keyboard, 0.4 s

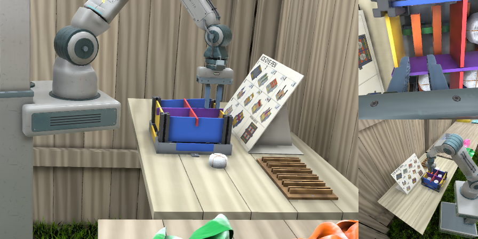R 142 405 1606, 1 100 -3, -99 1 -16, 24. Base. Camera 544, 2 28 96, 100 -8 0

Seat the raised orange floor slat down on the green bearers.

> f35 w2 k2
